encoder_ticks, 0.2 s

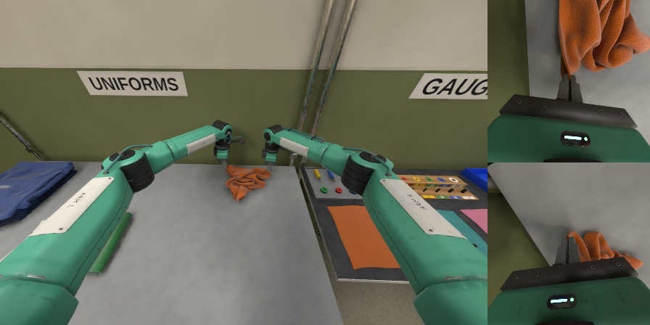R joints 80 15 -90 50 85 -82 -43, 769 -133 866, -1 0 -100, -98 19 1, 3. L joints 81 12 -88 50 -98 85 -51, 766 96 888, 0 1 -100, -100 0 0, 3. Torso joints 640. Base. Head 0 40. Camera 143 0 1440, 76 0 -65, 0 -100 0
2961,2215,1019,2619,3012,1118,1556,3,2967,2180,1052,2621,935,3011,1464,3,640,0,0,2048,2048,2502

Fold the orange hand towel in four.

2988,2241,1019,2677,3025,1093,1552,0,2981,2201,1056,2663,939,3028,1481,0,642,0,0,2048,2048,2502
